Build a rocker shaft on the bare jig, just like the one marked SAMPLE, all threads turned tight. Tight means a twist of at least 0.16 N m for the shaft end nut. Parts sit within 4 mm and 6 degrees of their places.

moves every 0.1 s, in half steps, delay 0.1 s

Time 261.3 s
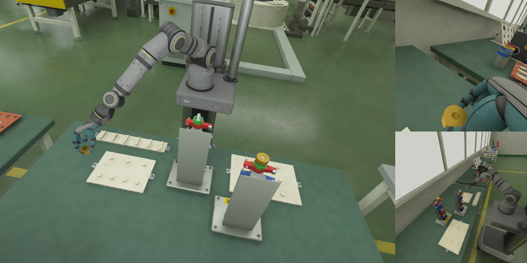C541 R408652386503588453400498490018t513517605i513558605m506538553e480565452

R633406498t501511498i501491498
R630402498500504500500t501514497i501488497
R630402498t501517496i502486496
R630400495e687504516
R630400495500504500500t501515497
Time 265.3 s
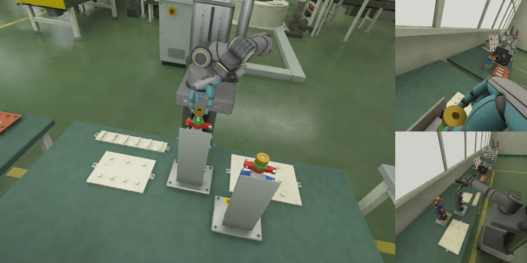C541 R507595382498589454400497499018t513517604i512558605m506538553e567572475

R497514500t500508499
R499508499500502500500
R499504499500516500500t501511498i502490498
R500500500500530500500t501512498
R500500500500544500500t501511498
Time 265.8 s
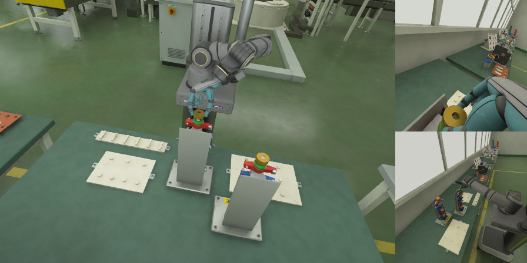C541 R507598382497589455400497502018t513517605i513558605m506538553e567574475

R501500499500550500500
R501500499500552500500t501509498i500491498
R501500499500550500500i500492498
R499500499500538500500t502508499
Rt501507499i501493499
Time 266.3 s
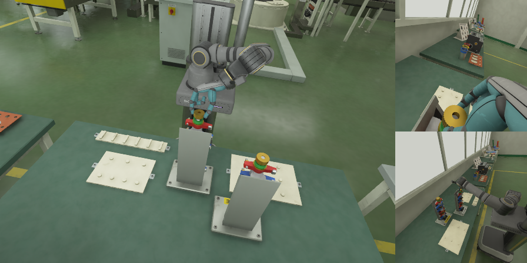C541 R507597382483589458406497533018t512517604i512558605m506538553e565580468

R497500500i501492499
Rt501508499
Ri501493498
Rt501506499i501495498m500500501
Rt501504499i501497499
Rt500501500i500499500
Rt500499500i500500501m500500499
Rt500499500i500501500m500500499
Rt500498500i500502500
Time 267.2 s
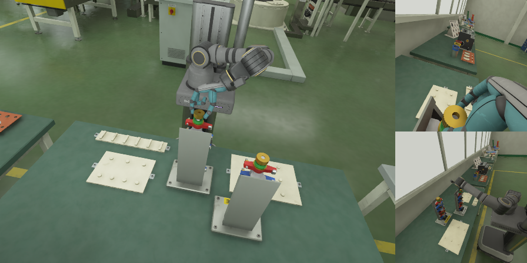C541 R507598382480589459408497539020t512516604i513559605m506538554e564581465

Rt500498500i500502500
Rt500495500i500507500m500500501
Rt500494500i500508500m500499505
Rt500497500m500498506
Rm500499506
R499498501m500500505
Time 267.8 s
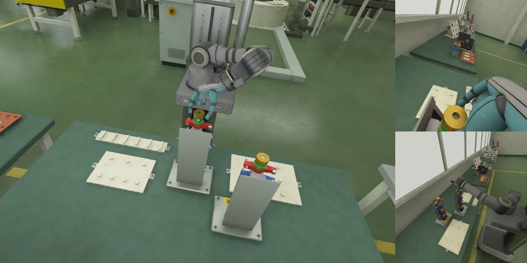C541 R507598382480589459408497540030t512510604i512568606m506537557e564581465

R504484513
R509468525500498500500e510494521
R513462527496488504500i500499500e519496535
R512464517492478509500
R511474503488466513500
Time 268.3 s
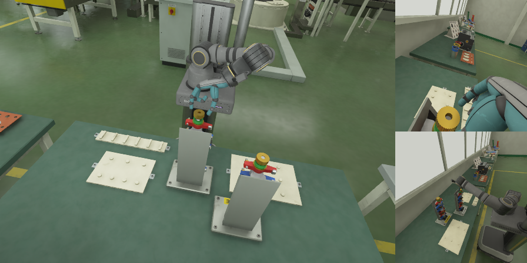C541 R508595384480589459408497539030t512510604i512569606m506537562e565580467

R507480493486460517500
R507484487483454520500
R504486484482454522500
R505486483482452522500
R504486482482454522500
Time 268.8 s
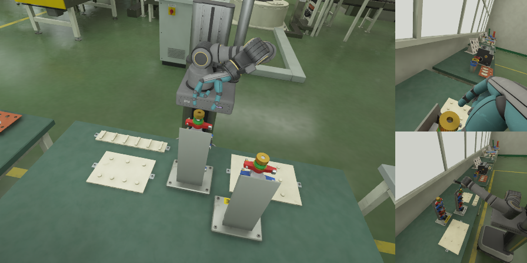C541 R510590384483582446402489514029t512510604i512568606m506537562e570581477

R504486482482454522500
R502488480482454522500
R502488480483452520500
R502488480483452520500
R502486480483452520500
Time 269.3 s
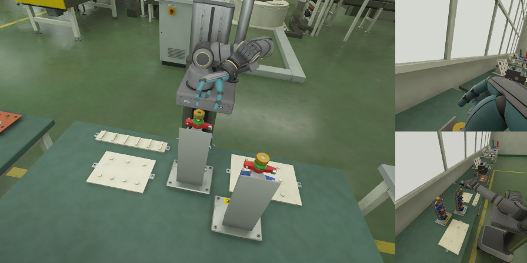C541 R512587379491574433404476486029t512510604i512568606m506537562e572578486

R502488480481454520500
R501488482481454520500
R501490484481454520500
R503492486483454520500
R504494487483454520500
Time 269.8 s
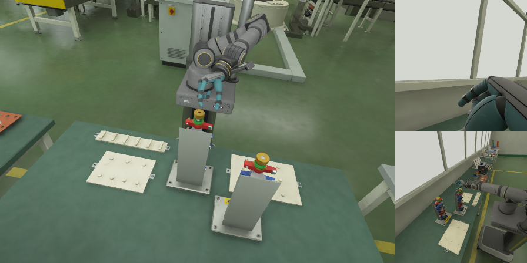C541 R513585375505565424417460461029t512510604i512568606m506537562e562557494

R505496489482452522500
R508498491481454517500
R511500494479468505500
R517504500479484488500
R523512508478502474500
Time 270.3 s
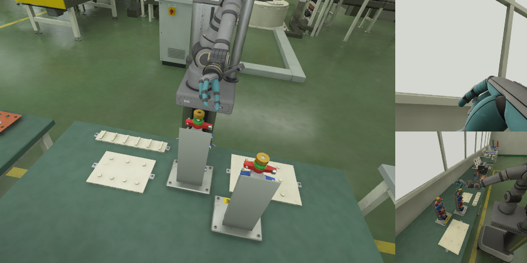C541 R514584374518559421436446445029t512510604i512568606m506537562e530536494

R524516515477512464500e494500489
R526524525477518458500
R526528531478520457500
R528532535478522457500
R529532536478522457500
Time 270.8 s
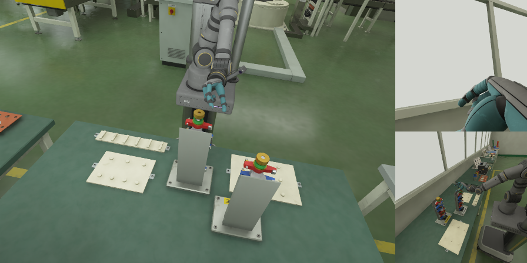C541 R520586376525540412423453456029t512510604i512568606m506537562e528536492

R530532535478524457500
R530532535478522454500
R530532535478522454500
R530532535478522454500
R529532533478522457500
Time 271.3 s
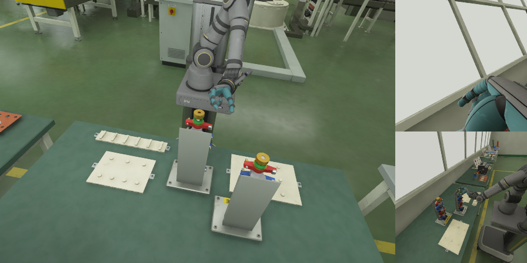C541 R525591382521522405408471473029t512510604i512568606m506537562e537539492

R530530532479522458500
R525526526484518465500
R520522522487514471500
hold
R504508507496506490500
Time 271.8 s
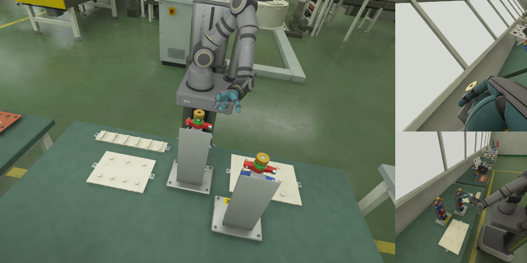C541 R531596389511503401401496489029t512510604i512568606m506537562e545543492

hold
hold
hold
hold
hold
R499500499e490494490
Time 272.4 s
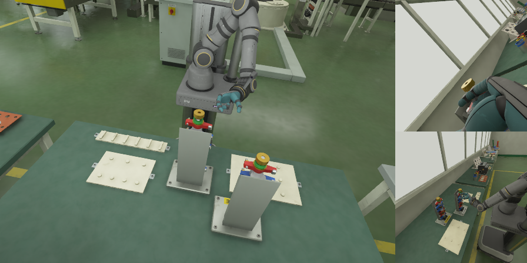C541 R532597390508500400400500492029t512510604i512568606m506537562e547544492

Re474486481
Re461482471
Re456480468
Re460484472
hold
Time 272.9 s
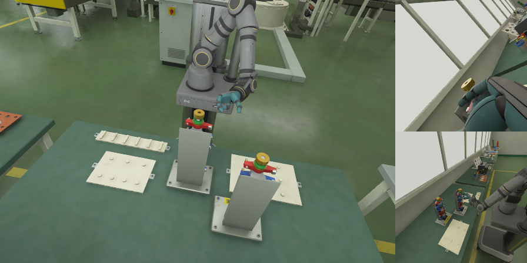C541 R532597390508500400400500492029t512510604i512568606m506537562e542542489

hold
hold
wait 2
Rt501500500i500501500
Rt514507501i501508499m499500505
Rt535524495i503528494m498509527
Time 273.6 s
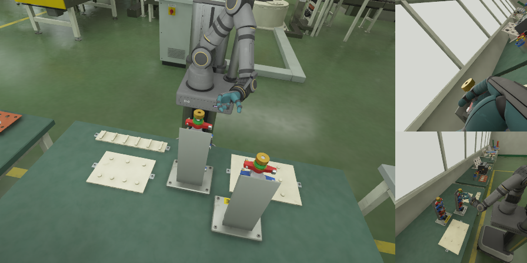C541 R532597390508500400400500492029t512510604i512568606m506537562e539541487

Rt544543482i505541485m497544543
Rt532556467i507538481m498582525
Rt499559461i507525483m500583496
Rt488540472i505513489
Rt488518487i503507493
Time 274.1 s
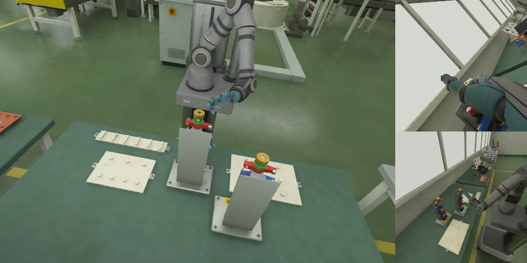C541 R532597390508500400400500492031t562568575i520614588m503609601e539540487

Rt493504499m500505494
Rt497501500
R491498497m500501499
R484498496t498501500
R473498491
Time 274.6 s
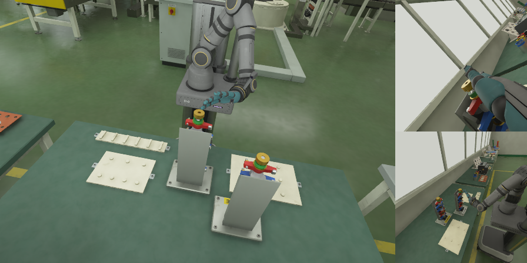C541 R532597390508500400400500492025t548587563i522620581m503628586e539540487

R464500482
R453500468
R441500454
R431500442t501500499
R425500434
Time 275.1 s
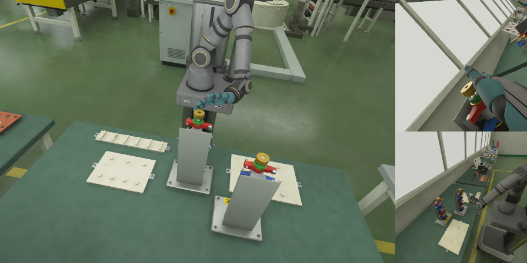C541 R525597386508500400400500492025t547587563i522621581m503629586e538541484

R429500432t500500499
R439500433
R466500440
R493500452
R514500471
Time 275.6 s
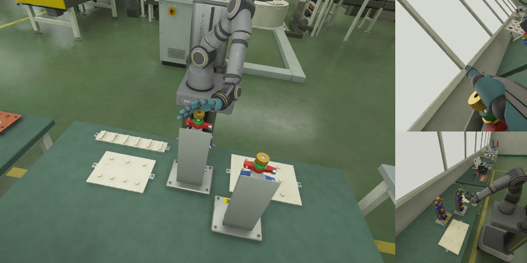C541 R513597373508500400400500492025t546587562i522621581m503629586e540544477

R528500491
R548500508t500500501
R568500527
R584500548
R585500562e501484545
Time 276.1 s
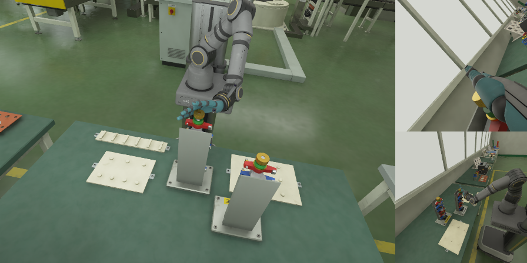C541 R516597374508500400400500492027t547587563i522621581m503632582e541545477

R561500570
R527500567
R479500527t501500500m501494508
R440500478m501494507
R415500432m500498502
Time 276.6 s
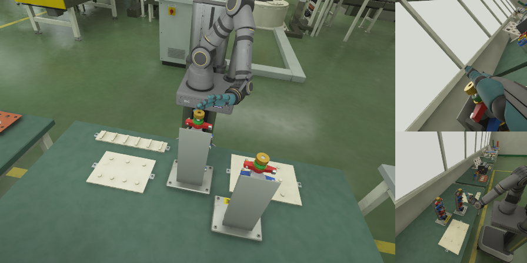C541 R527597384508500400400500492026t547587563i522621581m503631584e539541484

R411500411m500501499
R440500418t499500500
R476500435
R506500465
R525500488
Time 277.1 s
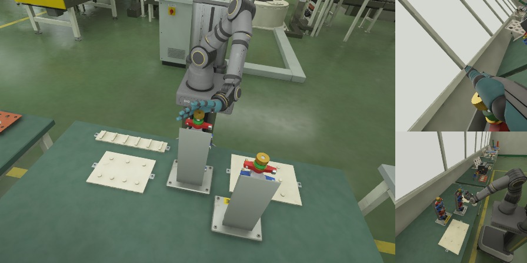C541 R514597373508500400400500492025t547587563i522621581m504629586e541545476

R547500509
R570500528e510494530
R586500549m499498502
R587500562m499496504
R564500570
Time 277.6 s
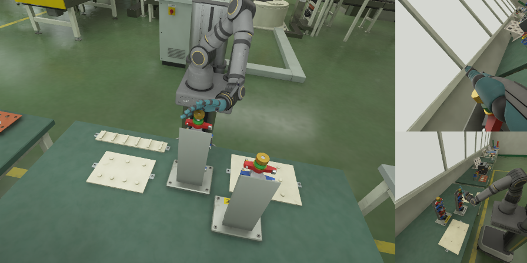C541 R519597376508500400400500492027t546587563i522621581m504633581e542544479

R527500567m500494508
R479500527m500493508
R440500478m501495506
R415500432m501500501
R411500411m500502498
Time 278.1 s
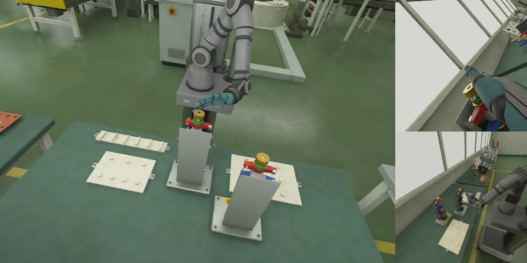C541 R524597384508500400400500492024t546587563i522621581m503627588e539541483

R440500418
R476500435m500502498e525528463
R506500465m500501498
R527500487
R550500509m500501499
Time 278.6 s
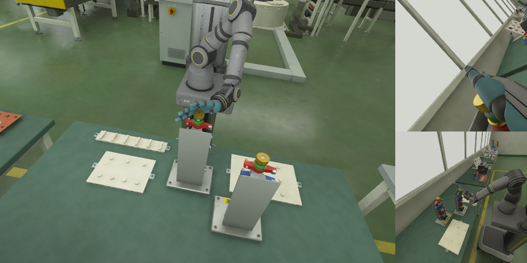C541 R513597372508500400400500492025t546587563i522621581m503629586e542546475

R573500528
R589500549m500500499
R589500561m501499501
R565500568m501496504
R529502565m501495506
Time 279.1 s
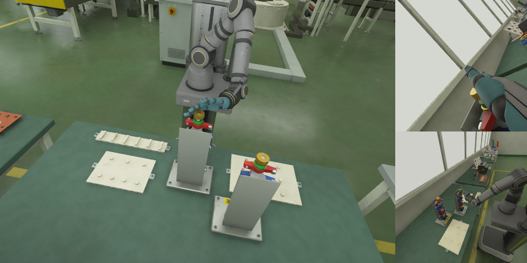C541 R522597378508500400400500492028t546587563i522621581m503634578e542543481

R482500527m501495506
R440500478m500496503
R415500432m500501499
R412500410m500503496e519530446
R442500416
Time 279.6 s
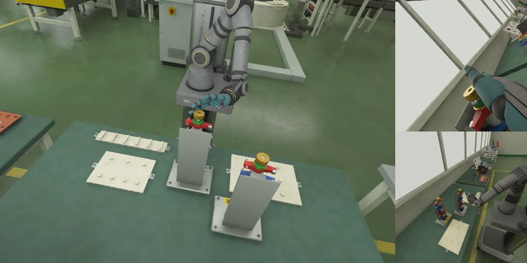C541 R522597383508500400400500492024t546587563i522621581m504627589e539542482

R476500435
R506500465m499500500
R527500487m499501499
R550500509m500500499
R573500528m500500499
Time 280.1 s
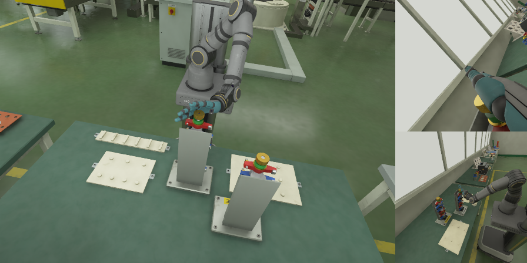C541 R513597371507500400400500493025t546587563i522621581m504629586e542546476

R587500548
R585500562m500498502
R559500571m501495506
R527500570
R481500529m501493508
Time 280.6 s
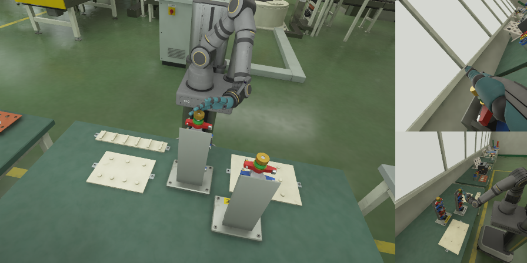C541 R526597381508500400400500492027t546587563i522621581m503633580e541543482

R440500478m500494507e498502487
R415500432m500499501
R411500411m500502499
R440500418
R476500435m500502499
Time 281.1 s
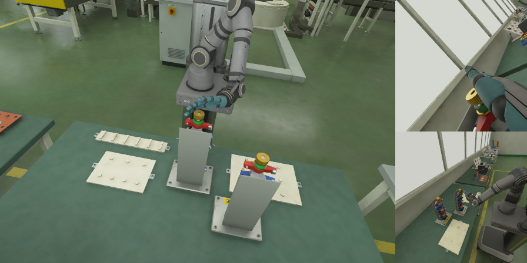C541 R517597378508500400400500492025t546587563i522621581m504627587e541543480

R506500465
R525500488m500501499
R548500508
R568500527m499499501
R587500548m499498502
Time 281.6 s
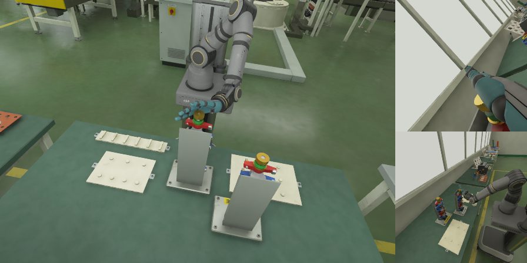C541 R514597372507500400400500493027t546587563i522621581m504632582e542546476

R589500561
R573500568
R552502570m501492509
R538500562m501492510
R528500549m501492509
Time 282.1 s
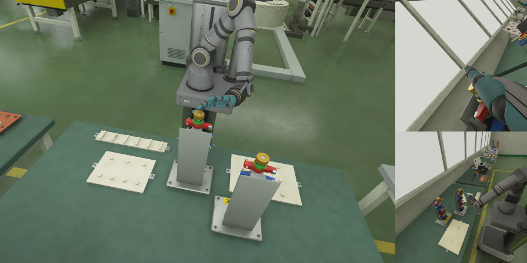C541 R527597382508500400400500492028t546587563i522621581m503634579e541542484

R518500531m500498503
Rm500502499
Rm500503497
hold
Rm500502498
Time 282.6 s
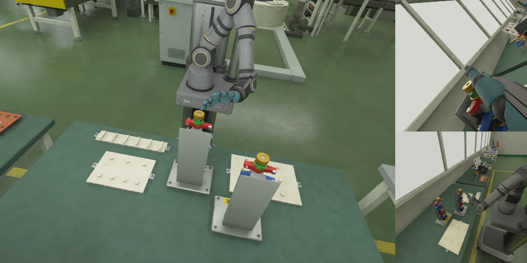C541 R532597389508500400400500492025t546587563i522621581m504628587e539540486

Rm500502497
Rm500502497
R493500499
R486500495
R476500491e500500500
R466498484e501502496
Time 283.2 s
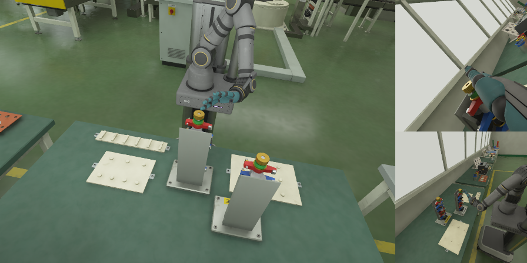C541 R531597390508500400400500492024t546587563i522621581m504627588e539540486

R451498470
R440500456
R430500440
R427500432
R429500432
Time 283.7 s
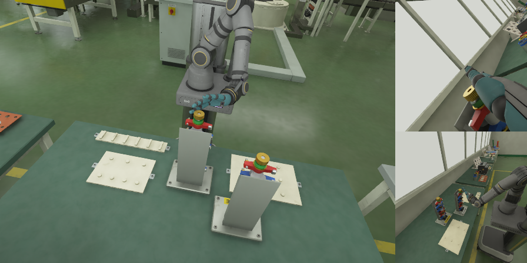C541 R523597384509500400400500491024t546587563i522621581m504627588e539541484

R439500433
R465500441
R492500451
R514500471m500502497
R530500490
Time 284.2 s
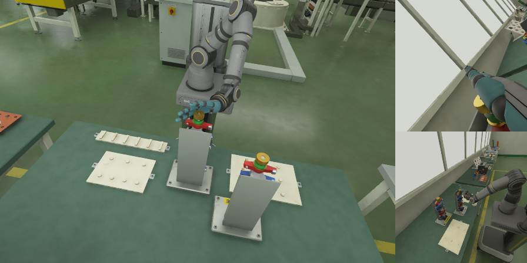C541 R513597372508500400400500492025t546587563i522621581m504628587e542545476

R551500510m500502498
R573500528
R589500549m500500499
R589500561m500499500e502484547
R565500568m500497503
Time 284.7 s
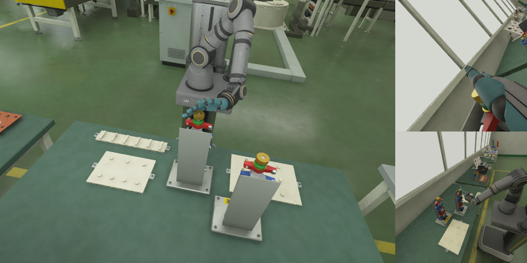C541 R521597377508500400400500492028t546587563i522621581m503634578e542544479

R529500565m501496505
R481500526m501495505
R439500477m500496503
R415500432m500501498
R411500411
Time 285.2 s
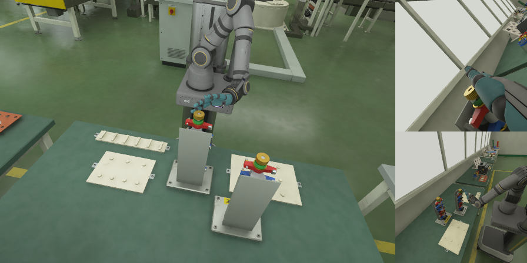C541 R524597384508500400400500492025t546587563i522621581m504628587e540541484

R440500418m500503496
R476500435
R505500463m500501499
R527500487m500501498
R550500509
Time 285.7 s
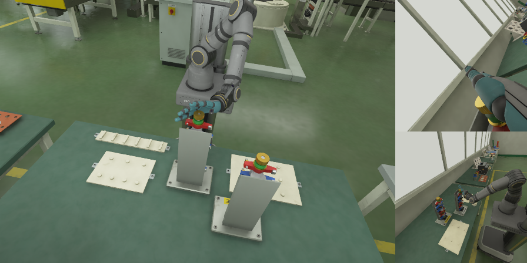C541 R513597371508500400400500492026t546587563i522621581m504629586e542546475

R573500528m500497502
R589500549m500497503e506488542
R590502559m500497503
R568500565m500496503
R534500563m501496503
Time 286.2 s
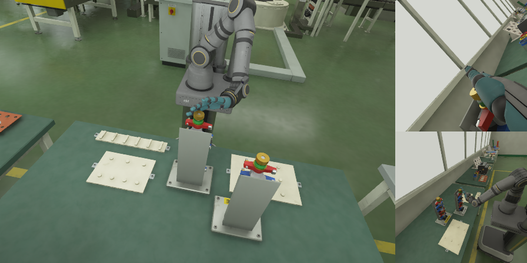C541 R524597380507500400400500493027t546587563i522621581m503633581e542544481

R485500524m501495504
R442500477m500495504
R415500432m500500499
R411500411
R440500418
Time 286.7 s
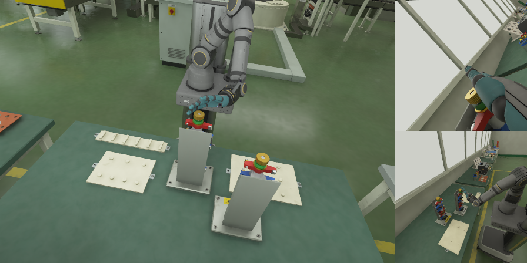C541 R519597379508500400400500492025t546587563i522621581m504627586e540542482

R476500435
R506500465
R525500488e516510501
R547500509m500499502
R568500527m500499502
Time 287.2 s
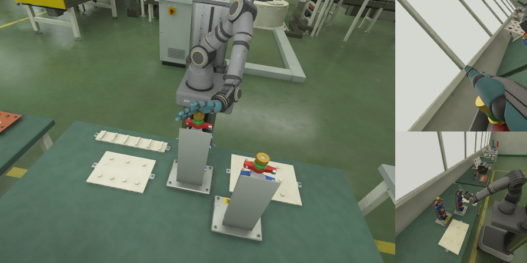C541 R514597372507500400400500493026t546587563i522621581m504630584e542546476

R584500548m500499502
R585500562m500497504
R562500571m500496505
R527500567m500494507
R479500527m500494508
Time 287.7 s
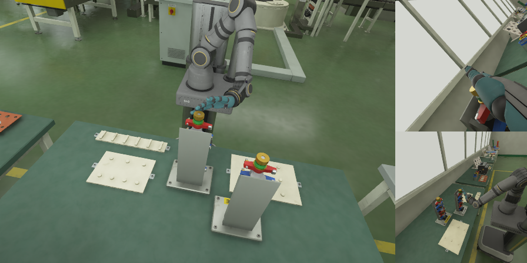C541 R526597382508500400400500492027t547587563i522621581m504633581e542543483

R440500478m500495506
R415500432m500499502
R411500411m500501499e520530444
R440500418
R476500435m500502497
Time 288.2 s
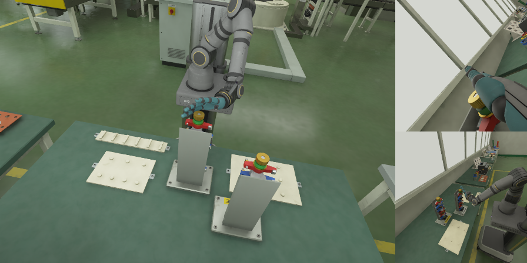C541 R516597376508500400400500492025t547587563i522621581m504628587e541543480

R506500465m500500499
R527500487m500501498
R550500509
R573500528
R589500549m500501498
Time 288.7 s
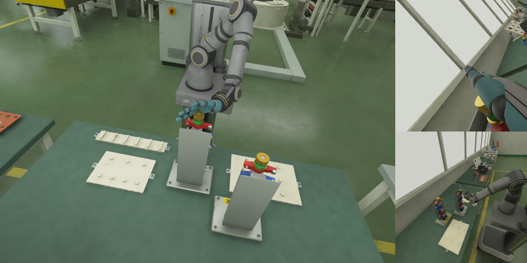C541 R514597373508500400400500492026t547587563i522621581m503630585e543546476

R592500561m500499500
R579500565m501498502
R561502564m501496504
R542500557m500496505
R529500548m500496503
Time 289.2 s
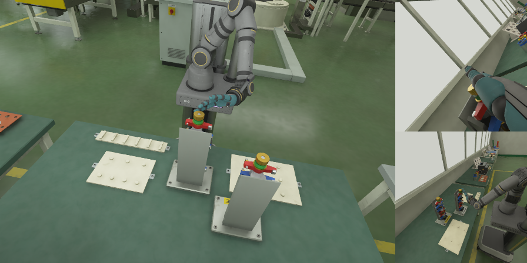C541 R528597383508500400400500492027t547587563i522621581m504632581e541542484

R516500532m500499499
Rm500501498
hold
R501500501
hold
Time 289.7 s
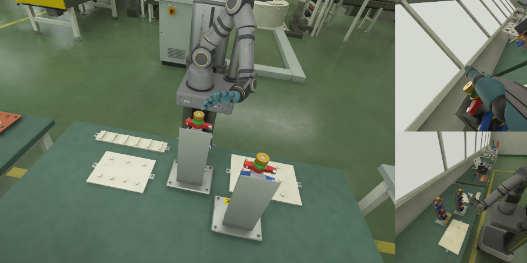C541 R532597390508500400400500492024t547587563i522621581m504627588e539541487

hold
Rm500501499
Rt509494503i499496505
Rt519473517i498487513m500491507
Rt512447532i496480517m500478514
Rt484427538i496474517m500467515
Rt451426526
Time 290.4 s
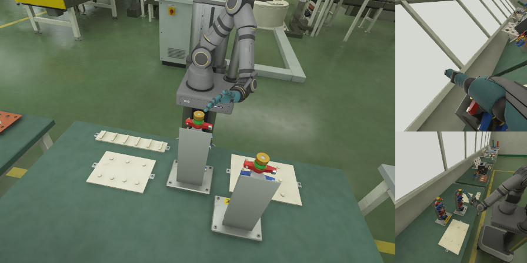C541 R532597390508500400400500492043t564554585i520606595m504612601e539541487

Rt457450511i499488506
Rt470473500m499493501
Rt487489497
Rt495495498
Rt497498499m500499500
